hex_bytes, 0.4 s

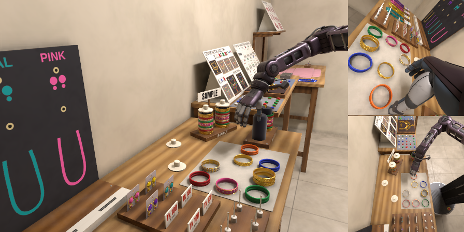R 271 329 875, 1 100 0, -82 1 -58, 74, tips 13 -4 105, 18 82 105, 3 82 105, -11 83 102, -24 83 88. Base. Camera 454, -1 32 95, 100 4 0

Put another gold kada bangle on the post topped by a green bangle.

953B1AA93800800800179800800800800800800800800800800800800800800800800800800
